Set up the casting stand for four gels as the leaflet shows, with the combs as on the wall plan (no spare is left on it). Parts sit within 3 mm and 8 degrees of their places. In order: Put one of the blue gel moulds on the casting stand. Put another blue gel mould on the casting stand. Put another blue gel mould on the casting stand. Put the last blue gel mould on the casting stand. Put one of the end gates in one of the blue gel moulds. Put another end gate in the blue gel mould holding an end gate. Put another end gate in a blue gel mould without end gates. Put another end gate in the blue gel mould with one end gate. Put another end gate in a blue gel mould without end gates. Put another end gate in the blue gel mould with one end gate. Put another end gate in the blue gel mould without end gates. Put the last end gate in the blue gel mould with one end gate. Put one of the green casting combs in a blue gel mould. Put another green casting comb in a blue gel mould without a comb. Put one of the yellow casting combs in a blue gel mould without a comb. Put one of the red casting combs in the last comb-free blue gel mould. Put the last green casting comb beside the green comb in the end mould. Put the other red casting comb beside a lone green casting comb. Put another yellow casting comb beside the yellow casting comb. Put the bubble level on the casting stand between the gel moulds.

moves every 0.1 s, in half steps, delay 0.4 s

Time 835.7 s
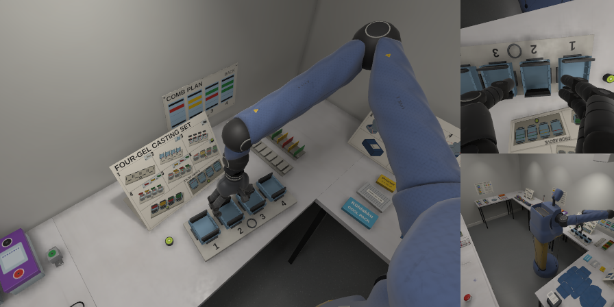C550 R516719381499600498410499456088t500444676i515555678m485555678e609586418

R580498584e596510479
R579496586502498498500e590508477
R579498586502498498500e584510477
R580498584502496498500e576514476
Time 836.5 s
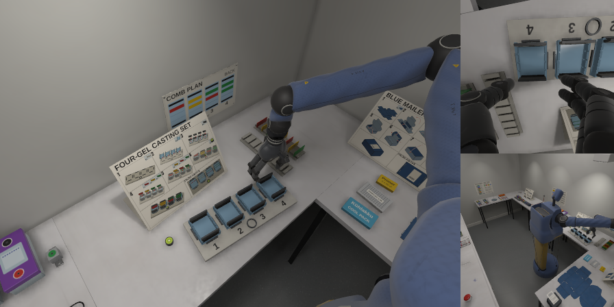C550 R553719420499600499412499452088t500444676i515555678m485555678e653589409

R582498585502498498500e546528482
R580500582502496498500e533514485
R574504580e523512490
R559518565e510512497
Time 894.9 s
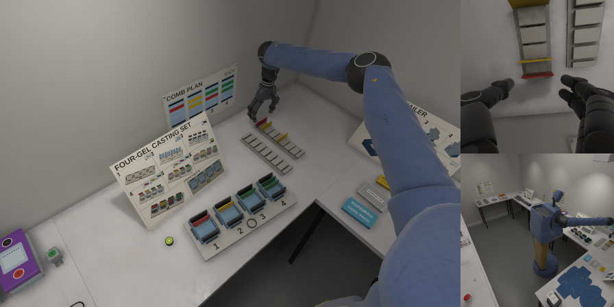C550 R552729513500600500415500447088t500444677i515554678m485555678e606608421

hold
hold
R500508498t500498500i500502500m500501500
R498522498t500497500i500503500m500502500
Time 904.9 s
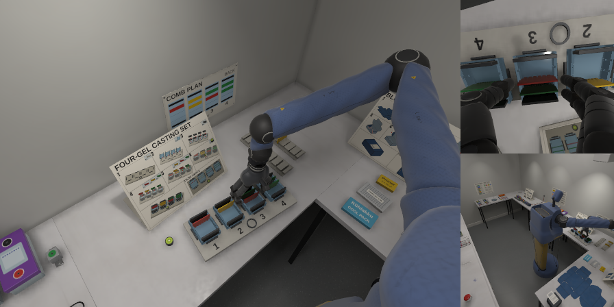C550 R532733396499600498409498459090t500444677i515554678m485559678e630602417

R547486596500496498500e555500486
R550496602502496500500e549506486
R548496600502494500500e545504485
R550498598502494498500e535506489
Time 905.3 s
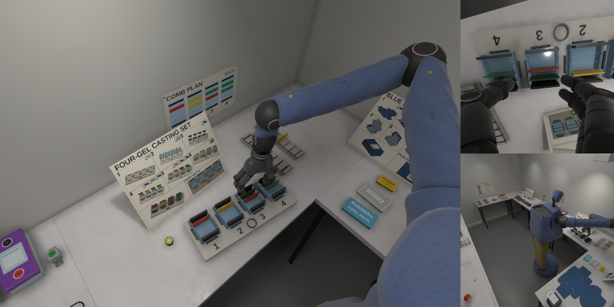C550 R536720405499600499409498458088t500444676i515554678m485555678e639596414

R548496600502496498500e527506492
R550498600502496498500e521506494
R550498600504496498500e514506495
R550496598504496498500e506506498
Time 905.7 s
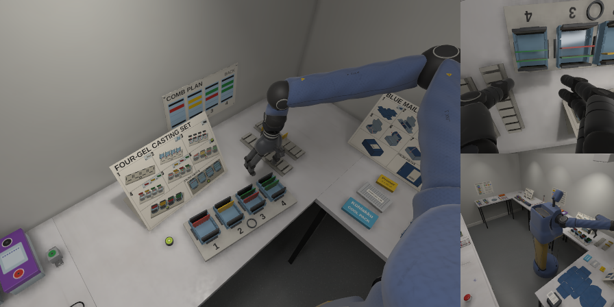C550 R548719428498600498411498454088t500444676i515554678m485555678e649596411

R550496598502496498500e498504502
R548498600502496498500e494504504
R546500598504496498500e485506507
R547504594504496498500e481508509
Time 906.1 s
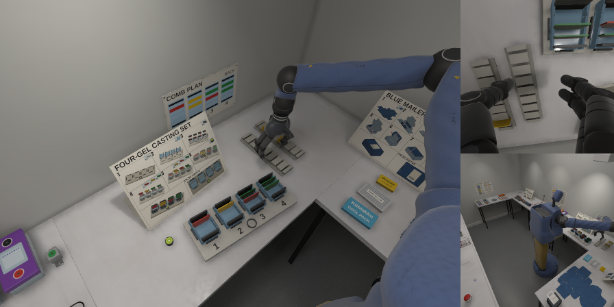C550 R559719451499600499413498451088t500444676i515554678m485555678e653597410

R542512582502496498500
R530526558
R515536535
R505532512
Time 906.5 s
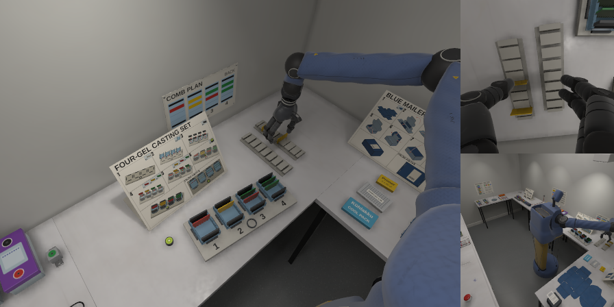C550 R570720473499600499414499448088t500444676i515554678m485555678e651597411

R500522498
R498508496
hold
hold
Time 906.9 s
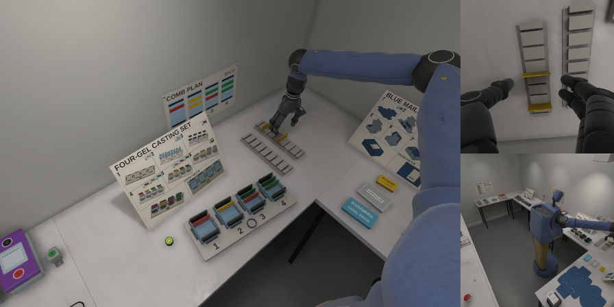C550 R576726486500600499415499447088t500444676i515554678m485555678e647601413

hold
hold
hold
R498496496
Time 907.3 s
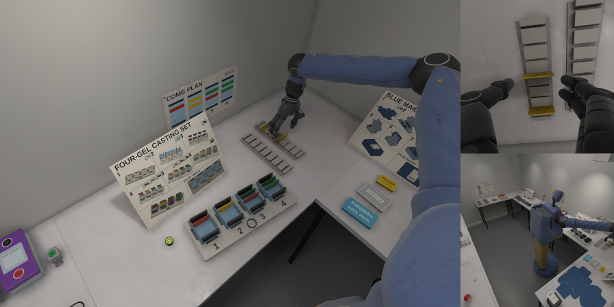C550 R576729485500600500415500447088t500444676i515554678m485555678e647602413

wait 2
R498508496t500497500i500503500m500502500
R498520496e496534506
R498528498m500502500e498542506
R500532498e494530506
R500524496m500501500
R500514496
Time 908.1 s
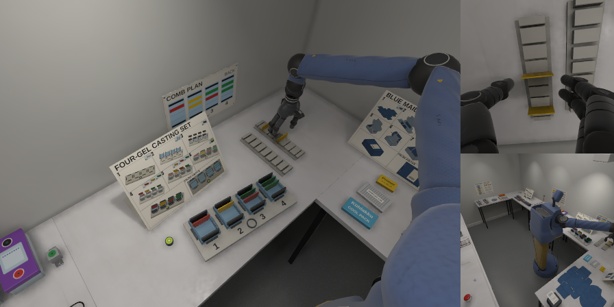C550 R576730485500600500415500447091t500443676i515556678m485556678e647605413

R500504496
hold
hold
R498496498
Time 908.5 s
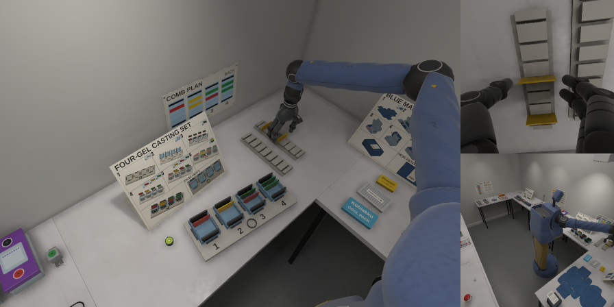C550 R576737485500600500415500447093t500441676i515557678m485557678e647609414

Rt500513500i500490500
Ri500488500
Rt500510500i500488500
Ri500490500
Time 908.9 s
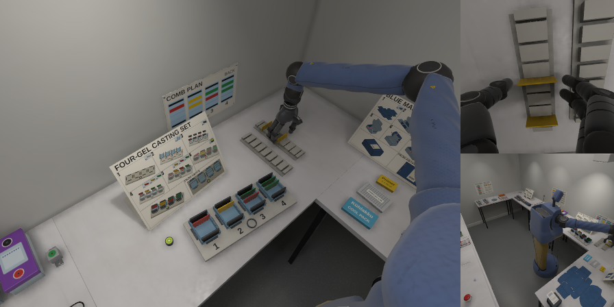C550 R576738485500600500415500447093t500442676i515557678m485557678e647609414

Rt500502500i500490500
Rt500504500i500490500
Rt500507500i500489499
Rt500509499i500488498
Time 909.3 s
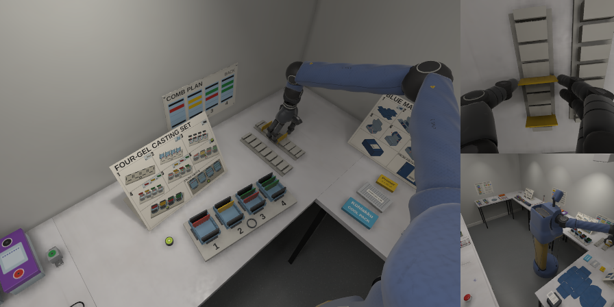C550 R576738485500600500415500447077t500452677i515546678m485557678e647609414

Rt500511499i500487498
Rt500512498
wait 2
R500474498
R498446496
R495416490
R488402479e507460492
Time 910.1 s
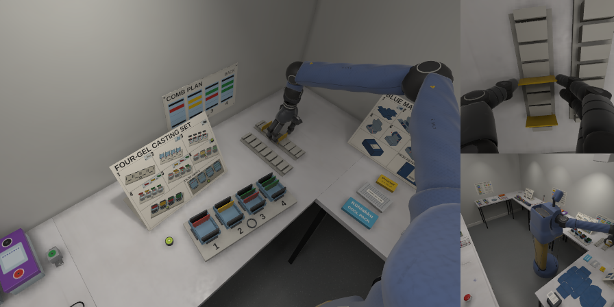C550 R576738485500600500415500447075t500453677i515544678m485557678e647609414

R466418447500502498500e507466492
R446448418e500478496
R438474401500502498500e496490500
R434490397500504498500e486498505
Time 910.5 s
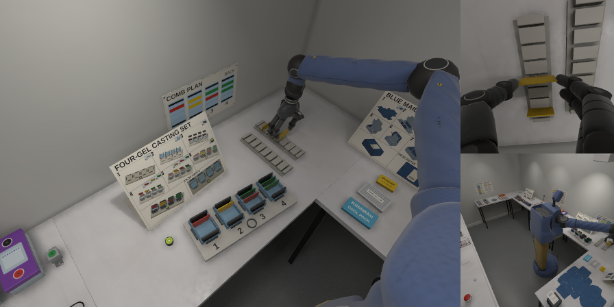C550 R575722483500600500415500447075t500453677i515544679m485557678e650602412

R434498395500504498500e483502507
R434498395500504498500e473502510
R434498395e467500511
R432498394498504500500e459498513
